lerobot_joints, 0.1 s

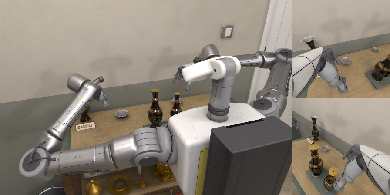R joints 90 74 -68 136 80 -57 77, 539 -88 1063, -11 32 -94, 94 34 1, 54, tips 11 5 133, 15 102 135, 7 47 80, -11 43 71. L joints 22 74 8 133 85 -76 62, 530 318 1035, 0 -50 -87, -100 0 0, 30, tips 14 -19 122, 16 -83 124, 7 -47 80, -11 -44 71. Torso joints 605. Base. Camera -466 381 1593, 85 -23 -48, -27 -96 -3
{"right_j1.pos": 90.4, "right_j2.pos": 74.1, "right_j3.pos": -67.9, "right_j4.pos": 135.7, "right_j5.pos": 80.0, "right_j6.pos": -56.6, "right_j7.pos": 77.5, "right_grip.pos": 52, "right_thumb_x.pos": 11.1, "right_thumb_y.pos": 4.8, "right_thumb_z.pos": 133.3, "right_index_x.pos": 15.1, "right_index_y.pos": 102.4, "right_index_z.pos": 135.2, "right_middle_x.pos": 6.7, "right_middle_y.pos": 47.5, "right_middle_z.pos": 80.0, "right_ring_x.pos": -10.6, "right_ring_y.pos": 43.2, "right_ring_z.pos": 70.8, "left_j1.pos": 21.5, "left_j2.pos": 74.2, "left_j3.pos": 7.7, "left_j4.pos": 133.2, "left_j5.pos": 84.8, "left_j6.pos": -76.3, "left_j7.pos": 61.9, "left_grip.pos": 29, "left_thumb_x.pos": 14.5, "left_thumb_y.pos": -19.0, "left_thumb_z.pos": 122.4, "left_index_x.pos": 16.3, "left_index_y.pos": -82.8, "left_index_z.pos": 123.7, "left_middle_x.pos": 6.9, "left_middle_y.pos": -47.2, "left_middle_z.pos": 79.7, "left_ring_x.pos": -10.5, "left_ring_y.pos": -43.7, "left_ring_z.pos": 71.3, "t1.pos": 605.4, "forward.pos": 0.0, "left.pos": 0.0, "turn_left.pos": 0.0}

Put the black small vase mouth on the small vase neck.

{"right_j1.pos": 90.4, "right_j2.pos": 74.1, "right_j3.pos": -67.9, "right_j4.pos": 135.7, "right_j5.pos": 80.0, "right_j6.pos": -56.6, "right_j7.pos": 77.5, "right_grip.pos": 69, "right_thumb_x.pos": 9.1, "right_thumb_y.pos": -9.4, "right_thumb_z.pos": 133.4, "right_index_x.pos": 15.9, "right_index_y.pos": 110.2, "right_index_z.pos": 134.9, "right_middle_x.pos": 6.7, "right_middle_y.pos": 47.5, "right_middle_z.pos": 80.2, "right_ring_x.pos": -10.7, "right_ring_y.pos": 43.0, "right_ring_z.pos": 70.1, "left_j1.pos": 21.5, "left_j2.pos": 74.2, "left_j3.pos": 7.8, "left_j4.pos": 133.2, "left_j5.pos": 84.8, "left_j6.pos": -76.3, "left_j7.pos": 61.9, "left_grip.pos": 29, "left_thumb_x.pos": 13.8, "left_thumb_y.pos": -19.0, "left_thumb_z.pos": 122.3, "left_index_x.pos": 16.3, "left_index_y.pos": -82.9, "left_index_z.pos": 123.8, "left_middle_x.pos": 6.9, "left_middle_y.pos": -47.2, "left_middle_z.pos": 79.8, "left_ring_x.pos": -10.5, "left_ring_y.pos": -43.2, "left_ring_z.pos": 70.5, "t1.pos": 605.4, "forward.pos": 0.0, "left.pos": 0.0, "turn_left.pos": 0.0}
